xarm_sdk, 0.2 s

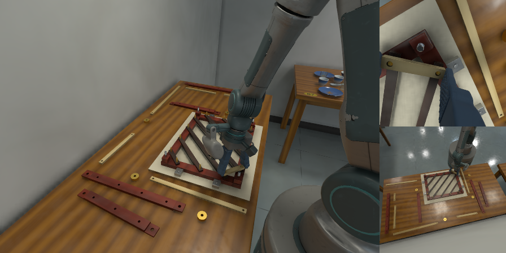R 234 -273 61, 16 7 -99, 91 37 17, 81. Base. Camera 366 227 576, -3 -83 -56, -100 3 2
arm.set_servo_cartesian([234.0, -272.7, 60.8, 170.1, -0.3, 111.9])
arm.set_gripper_position(768)
base.move(0.0, 0.0, 0.0)

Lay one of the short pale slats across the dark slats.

arm.set_servo_cartesian([234.2, -272.8, 54.1, 170.1, -0.3, 111.8])
arm.set_gripper_position(685)
base.move(0.0, 0.2, 0.0)
